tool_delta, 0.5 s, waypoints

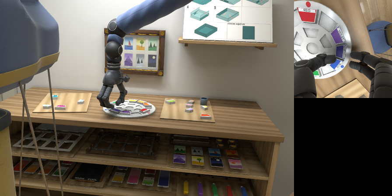R -144 421 1260, -1 100 -1, -59 -1 -81, 35, tips 0 -29 159, 15 28 160, -15 28 160. Base. Camera 1263, 1 29 96, 100 -3 0

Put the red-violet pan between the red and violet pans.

R317590497502499443499t500500500i500500500m500500500 B500500500
